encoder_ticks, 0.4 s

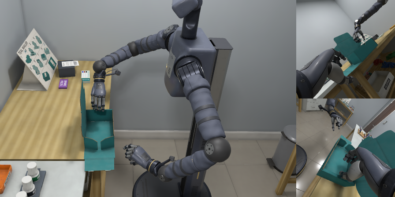R joints 49 40 -66 100 90 -56 -46, 457 -56 919, 0 13 -99, 0 99 13, 39, tips 15 20 124, 21 74 126, 4 74 125, -13 74 121, -27 77 109. L joints -28 65 -36 102 34 49 -2, 320 251 852, 62 -51 -60, -43 42 -80, 43, tips 15 -7 125, 15 -86 126, 6 -43 74, -9 -40 66, -21 -39 60. Torso joints 772. Base. Camera 396 1326 1880, -11 -83 -54, -99 9 7
2605,2506,1297,3191,3072,1407,1526,39,15,20,124,21,74,126,4,74,125,-13,74,121,-27,77,109,1727,2789,1639,3204,2437,2610,2025,43,15,-7,125,15,-86,126,6,-43,74,-9,-40,66,-21,-39,60,772,0,0,2048

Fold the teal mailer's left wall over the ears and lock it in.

2605,2506,1297,3191,3072,1407,1525,39,15,20,124,22,74,126,4,74,125,-13,75,121,-27,77,109,1704,2619,1670,3081,2474,2723,1942,43,15,-7,125,15,-86,125,6,-43,74,-10,-40,67,-21,-39,59,772,0,0,2048
